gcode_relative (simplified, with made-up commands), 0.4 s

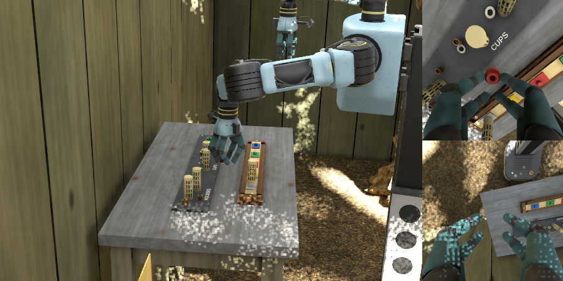R 357 -380 301, 0 0 -100, 0 100 0, 34, tips 19 -25 131, 19 25 131, -19 25 131, -19 -25 131. L 430 93 67, 0 0 -100, -57 -82 0, 23, tips 18 19 131, 19 -20 131, -19 -12 129, -19 12 129. Base. Camera -30 1675 734, 29 -89 -35, -95 -31 1

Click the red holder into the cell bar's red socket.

T1 G91 G1 X-0.1 Y-0.4 Z-0.1 A0.0 B0.0 C0.0 S33.8
T2 G91 G1 X-57.6 Y-47.1 Z-3.5 A-0.7 B0.6 C0.0 S7.5
T2 M100 (thumb) 0.0 -1.2 -0.9
T2 M100 (index) 0.0 3.2 -0.9
T2 M100 (middle) 0.0 2.4 -1.1
T2 M100 (ring) 0.0 -2.4 -1.1
